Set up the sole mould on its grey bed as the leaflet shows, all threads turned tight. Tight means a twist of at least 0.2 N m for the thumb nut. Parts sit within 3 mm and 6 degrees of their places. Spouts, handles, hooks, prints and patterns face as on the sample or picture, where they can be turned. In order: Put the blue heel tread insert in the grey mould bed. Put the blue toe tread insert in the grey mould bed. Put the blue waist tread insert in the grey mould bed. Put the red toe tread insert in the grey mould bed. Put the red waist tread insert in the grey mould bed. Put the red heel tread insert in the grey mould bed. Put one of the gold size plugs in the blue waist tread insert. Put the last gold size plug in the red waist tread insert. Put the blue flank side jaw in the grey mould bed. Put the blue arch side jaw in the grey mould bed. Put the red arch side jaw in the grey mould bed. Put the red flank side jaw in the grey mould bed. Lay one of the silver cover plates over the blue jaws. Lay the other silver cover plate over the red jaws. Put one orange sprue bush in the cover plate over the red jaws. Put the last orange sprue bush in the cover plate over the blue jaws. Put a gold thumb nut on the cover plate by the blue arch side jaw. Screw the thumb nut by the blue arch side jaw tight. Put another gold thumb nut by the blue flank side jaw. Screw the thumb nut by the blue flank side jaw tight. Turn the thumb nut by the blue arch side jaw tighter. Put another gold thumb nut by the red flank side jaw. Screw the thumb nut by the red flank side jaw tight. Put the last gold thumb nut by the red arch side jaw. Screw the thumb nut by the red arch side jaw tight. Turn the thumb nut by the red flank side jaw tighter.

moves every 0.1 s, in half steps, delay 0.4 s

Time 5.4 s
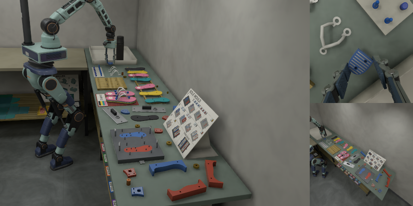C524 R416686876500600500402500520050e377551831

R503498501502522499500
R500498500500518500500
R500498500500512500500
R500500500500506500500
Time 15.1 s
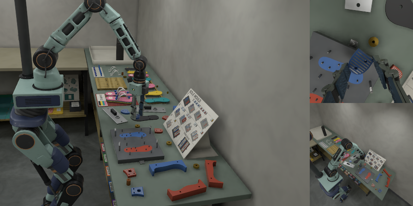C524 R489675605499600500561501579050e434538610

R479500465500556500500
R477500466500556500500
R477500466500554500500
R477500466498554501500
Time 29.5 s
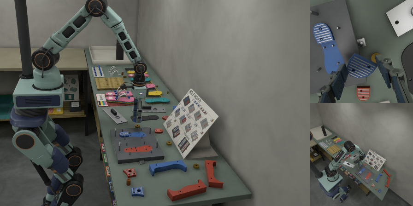C524 R489680606500600500466500594061e437540600

R511508466498462501500
R508514476500470500500
R505522483500480500500
R503526490499488498500
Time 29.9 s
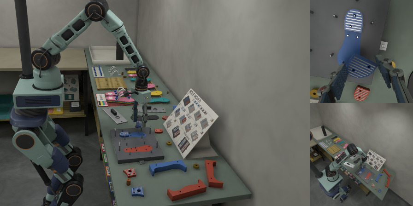C524 R493682596500600501432499573061e439543590

R501522497
R500512500
R500504500
hold
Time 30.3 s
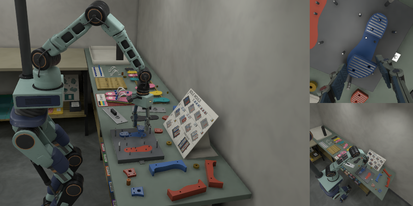C524 R495685591499600500416499555061e441546584

hold
hold
R501498497
R502500495
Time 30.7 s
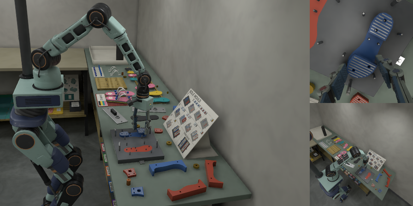C524 R495688590500600500415500553061e443548584

R501504496
R500508500
R500508500
R500510500
R500510500
R500510500
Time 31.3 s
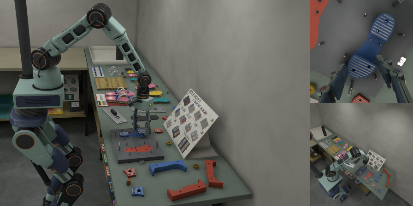C524 R495688589500600500416500554061e443549584

R500508500
R500500500
hold
hold
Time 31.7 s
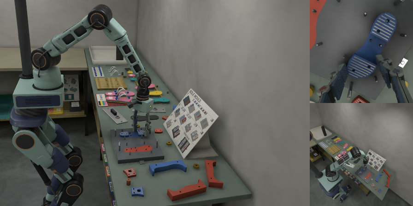C524 R495691589500600500416500553061e444550584

hold
hold
hold
R500500500500500500510
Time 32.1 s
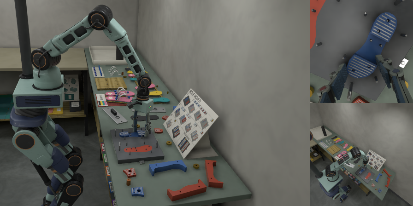C524 R495691589500600500416500554061e444550584

hold
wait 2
R500496500
R500478500
R499456498501500502484
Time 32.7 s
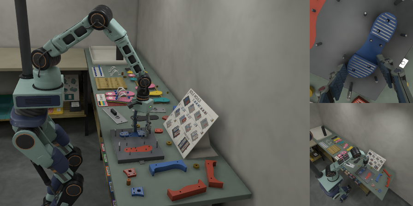C524 R495691589500600500415500553069e444550584

R500440489500502500500
R501434478500506500500
R499446462501514502500
R501464442501520502500
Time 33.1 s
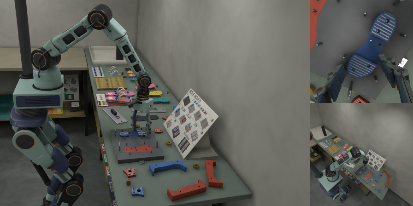C524 R495689589500600500416500554072e443549584

R500474422500524500500
R500476409500528500500
R500474403500530500500
R500476398500532500500
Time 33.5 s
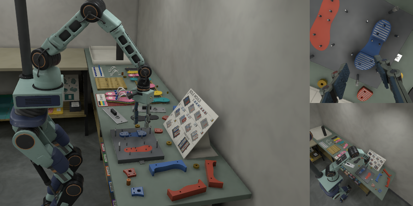C524 R495676585500600500418500558055e436542582

R501476400500532500500
R500476398498532501500
R500474398498532501500
R501474400498532501500
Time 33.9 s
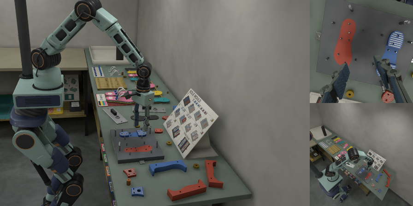C524 R495670566500600500432499573055e432541575

R501474400499532498500
R501476400499532498500
R500476404500530500500
R500478411498528501500
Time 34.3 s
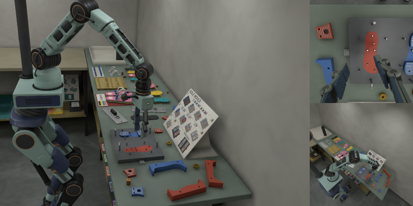C524 R496665544499600500452499587055e430542568

R501480423497524499500
R499484437497520499500
R500490453500514500500
R501492468500510500500
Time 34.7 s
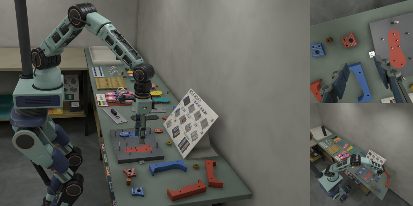C524 R496659522500600501474499596055e430547561

R500496483498506501500
hold
hold
hold
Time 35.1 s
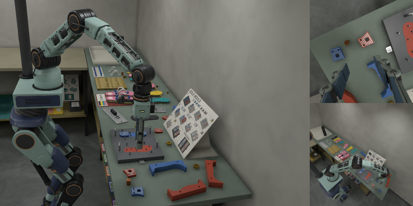C524 R496656508500600501489499599055e431551555

R500514489
R500532477500498500500
R499548466
R499554462500496500500
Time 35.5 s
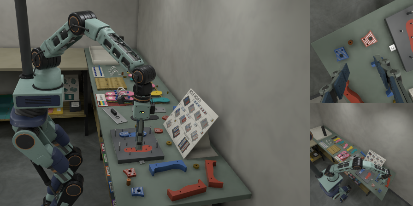C524 R496655506499600500491500600055e431552555

R499562456
R500568453499496498500
R499568454499496498500
R497562456500496500500
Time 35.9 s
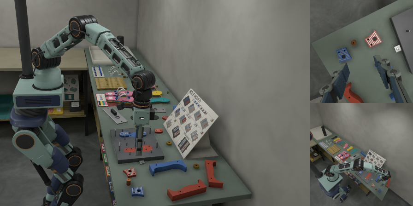C524 R496661502499600500491500600055e433557552

R500552464500496500500
R501544472
R500534481
R500524489497498499500
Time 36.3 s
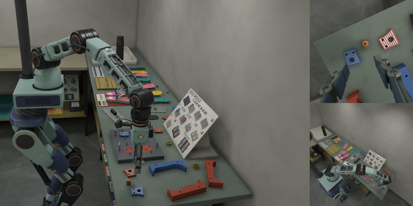C524 R496675492500600500488499599056e435570544

R501514496
hold
hold
hold
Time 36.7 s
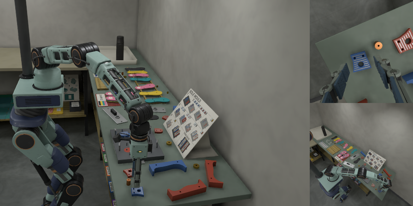C524 R495685485499600501486499599055e436581540

hold
R502514499
R504530499
R504538499
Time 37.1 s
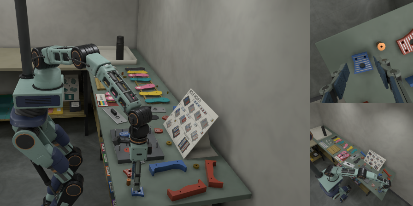C524 R495687485500600500485500599055e437582540

R502534499
R499526498
R500522500
hold
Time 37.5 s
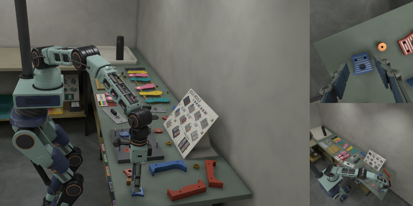C524 R496690485500600500485500599055e437585539

R500502500
R500500500500500500474
hold
hold
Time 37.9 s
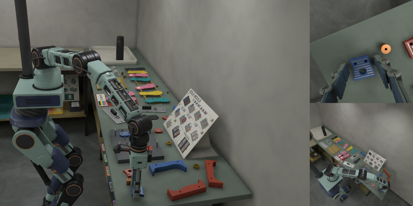C524 R496696484500600500485500599055e438589539

hold
hold
hold
hold
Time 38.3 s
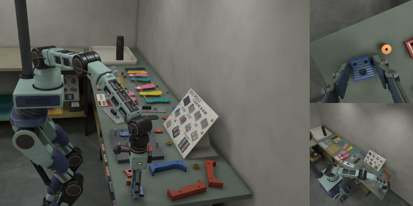C524 R496697485500600500485500599045e438590539

hold
R500476500
R500452500
R499434503
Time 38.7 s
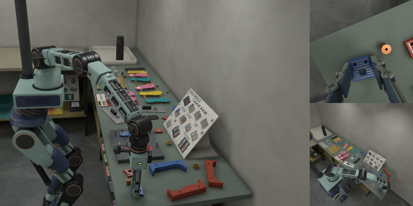C524 R496697485500600500485500599040e438590539

R498432511
R496442535
R493454560
R491466582500498500500
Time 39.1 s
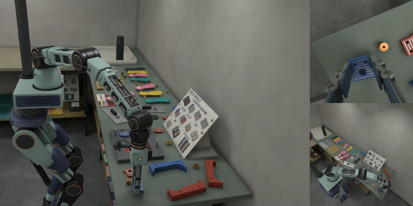C524 R496690485500600500485500599040e437586539

R489474595500496500500
R488486604503496501500
R487494606503496501500
R488496604501496502500
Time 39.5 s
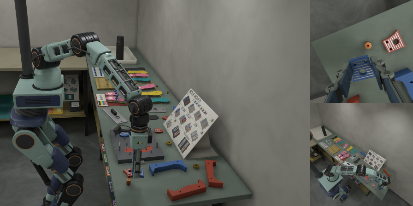C524 R495678494500600499485501599040e436571544

R488494606501496502500
R488496606503496501500
R487498606502496499500
R487496606502496499500
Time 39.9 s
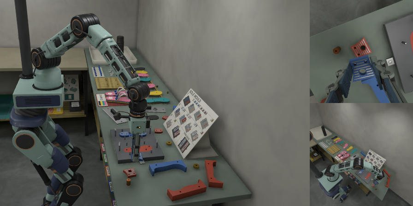C524 R492676517500600499482501598040e434555555

R487496608501496502500
R487498608501496502500
R487500608
R488500606502496499500e494480542
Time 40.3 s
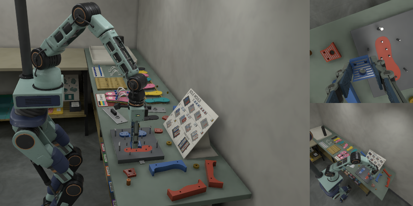C524 R489675540500600499479501598040e433545567

R488498604e495484540
R489500595503496501500
R490502586
R492514562500498500500
